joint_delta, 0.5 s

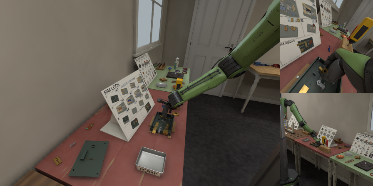R joints -19 35 66 -61 130, 196 -558 27, 14 -6 -99, -48 -87 -1, 11, tips 16 32 124, 24 60 125, 6 57 125, -10 43 56. Torso joints 896. Base. Camera 557 70 550, -25 -85 -45, -96 27 3

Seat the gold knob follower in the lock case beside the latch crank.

R500501503495501489t500514496i499493498m500499499r500500500 B500500500
